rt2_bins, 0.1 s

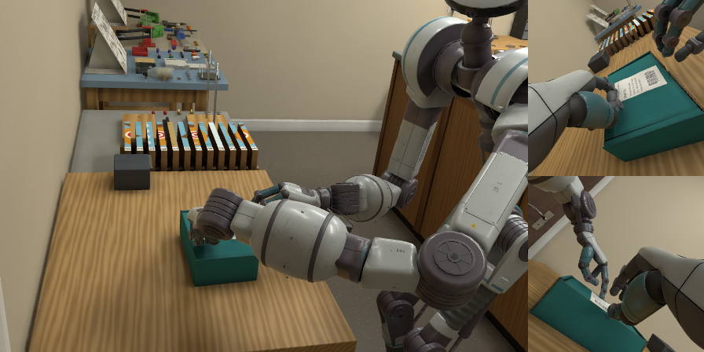R 612 4 911, 82 -4 -57, 57 13 81, 16, tips 20 40 153, 30 76 154, 6 76 154. L 768 83 873, 4 -19 -98, -20 96 -19, 0, tips 44 -96 117, 41 -137 149, 7 -49 81. Base. Camera 949 1169 1610, -25 -87 -43, -97 24 9

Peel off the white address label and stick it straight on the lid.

0 125 127 118 135 132 127 221 128 128 128 128 128 128 128 128 128 128 128 128 128 128 128 255 128 128 128 128 128 128 128 128 128 128 128 128
